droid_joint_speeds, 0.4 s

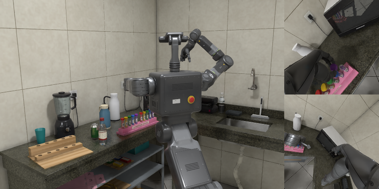R joints 126 63 -72 102 -88 106 -142, 392 -331 538, 0 0 -100, 100 0 0, 96, tips 15 -12 123, 21 106 124, 4 106 125, -13 107 122, -28 104 102. L joints 85 -8 -94 61 50 -79 83, 568 -113 165, -1 1 -100, -99 -15 1, 19, tips 15 -30 124, 25 -65 125, 6 -63 124, -10 -43 55, -22 -42 51. Torso joints 330. Base. Camera -1383 804 681, 90 -39 -19, -40 -92 -1

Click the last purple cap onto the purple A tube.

[0.00, 0.00, 0.00, 0.00, 0.00, 0.00, 0.00, 0.00, 0.000, 0.000, 0.000, 0.000, 0.000, 0.000, 0.000, 0.000, 0.000, 0.000, 0.000, 0.000, 0.000, 0.000, 0.000, -0.04, -0.10, 0.01, -0.16, -0.02, 0.10, -0.09, 0.96, 0.002, 0.014, 0.007, -0.001, -0.007, 0.003, 0.000, -0.007, 0.004, 0.000, 0.000, 0.000, 0.000, 0.000, 0.000, 0.000, 0.000, 0.000, 0.000]
